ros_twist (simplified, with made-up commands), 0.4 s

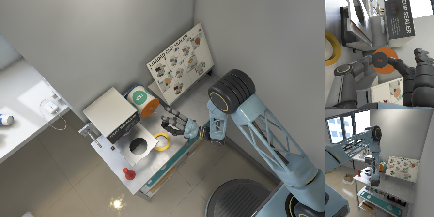R 739 119 180, 84 54 -5, 15 -15 98, 34, tips 0 -30 174, 30 99 175, 0 28 177, -30 100 175. Base. Camera 361 377 1281, 38 -25 -89, -65 -75 -7

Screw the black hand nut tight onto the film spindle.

twist: {linear: {x: 0.075, y: -0.020, z: 0.015}, angular: {x: -0.26, y: -0.30, z: 0.27}}
gripper: {position: 0.019}
thumb: {thumb_x: 0.000, thumb_y: 0.000, thumb_z: 0.000}
index: {index_x: 0.000, index_y: 0.000, index_z: 0.000}
middle: {middle_x: 0.000, middle_y: 0.000, middle_z: 0.000}
ring: {ring_x: 0.000, ring_y: 0.000, ring_z: 0.000}
cmd_vel: {linear: {x: 0.000, y: 0.000}, angular: {z: 0.000}}
